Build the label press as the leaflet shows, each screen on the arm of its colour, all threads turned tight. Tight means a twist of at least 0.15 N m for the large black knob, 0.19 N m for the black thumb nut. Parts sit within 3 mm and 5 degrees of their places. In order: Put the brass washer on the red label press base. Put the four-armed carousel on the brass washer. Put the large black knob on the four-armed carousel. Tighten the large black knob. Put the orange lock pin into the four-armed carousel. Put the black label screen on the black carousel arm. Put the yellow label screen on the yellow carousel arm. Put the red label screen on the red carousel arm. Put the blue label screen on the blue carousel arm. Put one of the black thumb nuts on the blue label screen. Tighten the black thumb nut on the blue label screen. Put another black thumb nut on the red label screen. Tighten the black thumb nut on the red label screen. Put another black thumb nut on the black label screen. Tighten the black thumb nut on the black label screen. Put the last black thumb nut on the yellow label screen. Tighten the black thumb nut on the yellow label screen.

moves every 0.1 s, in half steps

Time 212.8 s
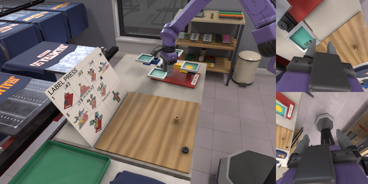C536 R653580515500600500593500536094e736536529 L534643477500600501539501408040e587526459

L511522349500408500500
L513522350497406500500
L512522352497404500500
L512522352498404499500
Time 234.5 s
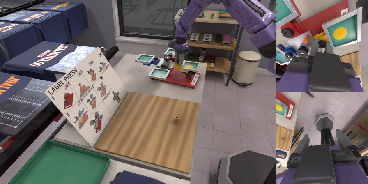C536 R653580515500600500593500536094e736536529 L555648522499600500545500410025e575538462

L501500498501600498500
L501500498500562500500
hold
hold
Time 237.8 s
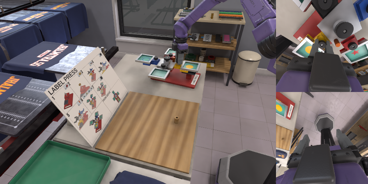C536 R654580515500600500593500536094e736536529 L555648522499600500476500597024e604537483

L500500500500644500500
L500500500498644499500
L500500500498644499500
L500500500498642499500
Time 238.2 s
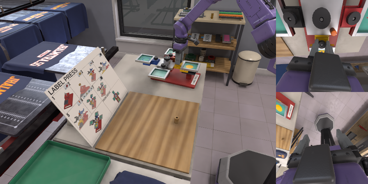C536 R654580515500600500593500536094e736536529 L555648522499600500566500575024e596535477

L500500500500642497500
L500500500500642500500
L500500500500644500500e456502468
L500500500500642500500
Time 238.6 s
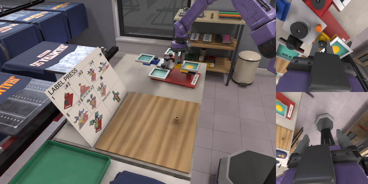C536 R653580515500600500593500536094e736536529 L555649522500600500600500500024e588535471

L500500500500642500500
L502500501500642500500
L502500501500644500500
L502500501500644500500
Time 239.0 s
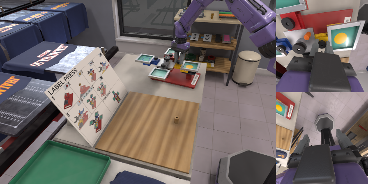C536 R653580515500600500593500536094e736536529 L555649522499600500566500425024e580536465

L500500500501642498500
L500500500501642498500
L500500500500642497500
L500500500500640500500
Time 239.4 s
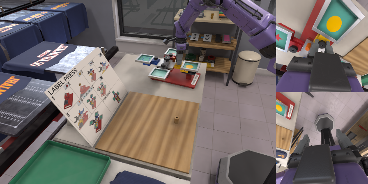C536 R653580515500600500593500536094e736536529 L555649522500600500487500401024e571541459

L500500500500628500500
L500500500500612500500
L500500500498590499500
L502500501498572499500
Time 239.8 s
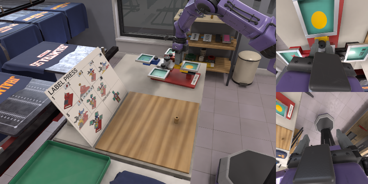C536 R653580515500600500593500536094e736536529 L555649522500600500430500428024e566546454

L502500501500554500500
L503500503501540498500
L503500503501524498500
hold
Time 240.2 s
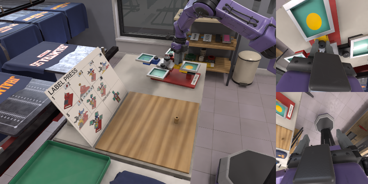C536 R653580515500600500593500536094e736536529 L555649521500600500417500445024e564548452

hold
hold
L505500504500500500500
L505500504500498500500
hold
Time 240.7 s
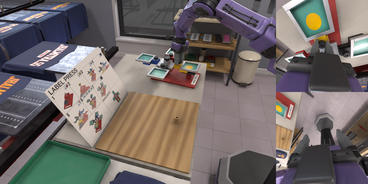C536 R653580515500600500593500536094e736536529 L555649522500600499417500445024e564548452

hold
L505500504
hold
hold
L502500501
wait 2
